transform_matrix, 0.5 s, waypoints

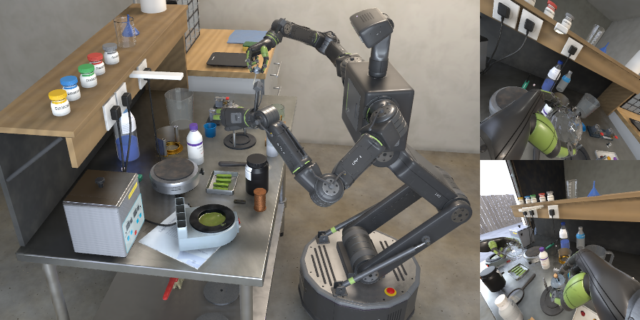R 423 -251 1071, 8 70 -70, 99 2 13, 16, tips 15 25 124, 15 67 125, 6 45 63, -10 43 56, -22 42 51. L 545 42 1033, 0 -90 -43, -100 0 0, 74, tips 15 1 124, 24 -88 126, 6 -89 126, -11 -43 56, -22 -41 51. Base. Camera 624 1718 1873, -5 -85 -52, -100 8 -2
right matrix: -0.108 0.991 0.079 0.423 0.709 0.021 0.705 -0.251 0.697 0.133 -0.705 1.071; gripper: 0.016; thumb: 0.015 0.025 0.124; index: 0.015 0.067 0.125; middle: 0.006 0.045 0.063; ring: -0.010 0.043 0.056; little: -0.022 0.042 0.051
left matrix: 0.000 -1.000 -0.002 0.545 -0.426 0.002 -0.905 0.042 0.905 0.001 -0.426 1.033; gripper: 0.074; thumb: 0.015 0.001 0.124; index: 0.024 -0.088 0.126; middle: 0.006 -0.089 0.126; ring: -0.011 -0.043 0.056; little: -0.022 -0.041 0.051
base: 0.000 0.000 0.000

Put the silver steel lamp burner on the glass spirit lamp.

right matrix: -0.108 0.991 0.079 0.423 0.709 0.021 0.704 -0.251 0.696 0.132 -0.705 1.071; gripper: 0.000; thumb: 0.017 0.033 0.122; index: 0.017 0.059 0.123; ring: -0.010 0.042 0.056; little: -0.021 0.041 0.052
left matrix: -0.001 -1.000 -0.002 0.545 -0.425 0.002 -0.905 0.042 0.905 0.000 -0.425 1.034; gripper: 0.060; thumb: 0.019 -0.040 0.119; index: 0.022 -0.067 0.124; middle: 0.006 -0.068 0.122; ring: -0.010 -0.043 0.056; little: -0.022 -0.042 0.051
base: -0.003 0.003 -0.058
